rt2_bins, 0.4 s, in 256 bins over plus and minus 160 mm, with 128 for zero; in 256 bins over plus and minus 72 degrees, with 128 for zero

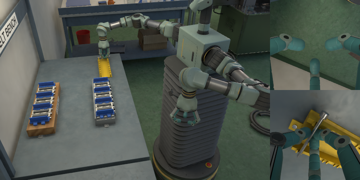R 479 -628 38, 0 0 -100, 17 99 0, 3, tips 0 -16 147, 5 2 147, -6 2 148. L 360 418 192, 0 1 -100, -58 -81 -1, 36, tips 0 26 132, 23 -13 132, -22 -13 132. Base. Camera 847 1094 942, -28 -77 -58, -94 35 -1

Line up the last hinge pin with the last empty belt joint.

0 125 161 148 128 128 128 255 128 128 128 128 128 128 128 128 128 128 128 128 128 128 128 191 128 128 128 128 128 128 128 128 128 128 128 128
